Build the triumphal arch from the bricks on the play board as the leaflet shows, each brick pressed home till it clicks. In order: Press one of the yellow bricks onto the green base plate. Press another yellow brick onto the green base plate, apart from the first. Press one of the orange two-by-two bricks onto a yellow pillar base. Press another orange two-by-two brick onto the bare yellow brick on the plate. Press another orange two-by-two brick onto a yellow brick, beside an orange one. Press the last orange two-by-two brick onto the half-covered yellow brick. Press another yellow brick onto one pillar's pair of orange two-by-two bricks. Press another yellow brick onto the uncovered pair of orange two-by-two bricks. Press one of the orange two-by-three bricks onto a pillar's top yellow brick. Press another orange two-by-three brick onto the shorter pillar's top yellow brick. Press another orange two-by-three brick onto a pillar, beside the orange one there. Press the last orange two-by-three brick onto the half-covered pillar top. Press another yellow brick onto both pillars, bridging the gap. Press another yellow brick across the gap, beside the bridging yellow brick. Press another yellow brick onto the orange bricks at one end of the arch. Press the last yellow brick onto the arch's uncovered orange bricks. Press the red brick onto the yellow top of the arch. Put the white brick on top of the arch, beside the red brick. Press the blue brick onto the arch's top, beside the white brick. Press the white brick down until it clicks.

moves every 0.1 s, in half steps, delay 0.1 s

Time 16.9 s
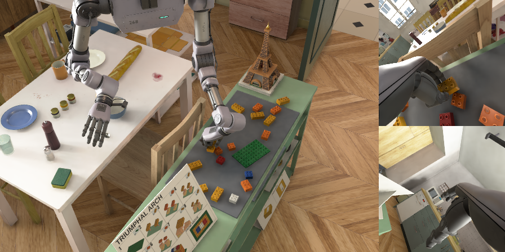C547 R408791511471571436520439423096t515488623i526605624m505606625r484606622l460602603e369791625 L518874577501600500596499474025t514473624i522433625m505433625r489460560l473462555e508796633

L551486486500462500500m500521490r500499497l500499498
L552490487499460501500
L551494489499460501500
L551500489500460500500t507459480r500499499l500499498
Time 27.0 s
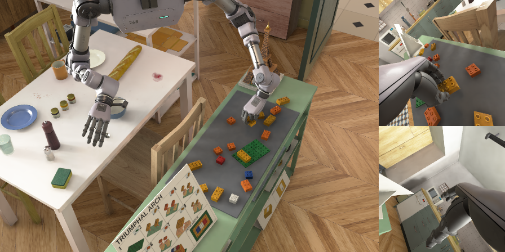C547 R408791511470571436520439423096t515488623i526605624m505606625r484606622l460602603e369791625 L565872609500600500575500566025t515473624i522433625m505433625r488458557l473461552e552776676

L528512398500504500500
L527516408500504500500t507459480r500499499l500499499
L522520424499504499500
L515526445
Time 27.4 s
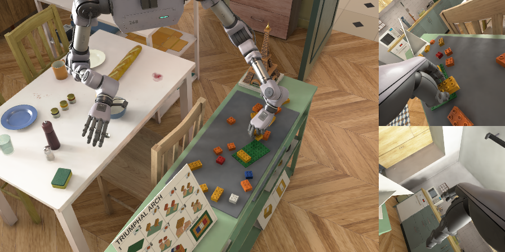C547 R408791511470571436520439423096t515488623i526605624m505606625r484606622l460602603e369791625 L570874591499600500577500564025t515473624i522433625m505433625r488458556l472461551e550783658

L508528463501502499500
L504522482
L503512494
L501508501
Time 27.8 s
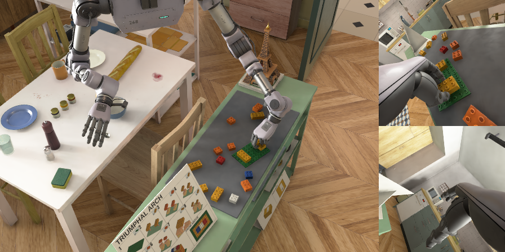C547 R408791511471571436520439423096t515488623i526605624m505606625r484606622l460602603e369791625 L572880582500600500578500563025t515473624i522433625m505433625r488457556l472460551e548786643

hold
hold
hold
hold
L501504499500502503500
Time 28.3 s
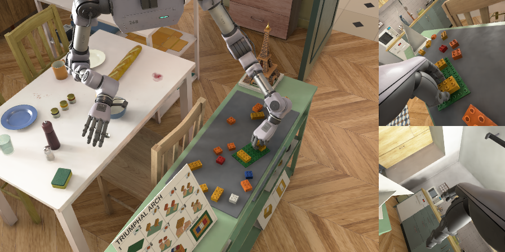C547 R408791511471571436520439423096t515488623i526605624m505606625r484606622l460602603e369791625 L572881582500600500578500563025t515473624i522433625m505433625r488457556l472460551e548786642

L503508497500504506500
L501508496
hold
L499504501
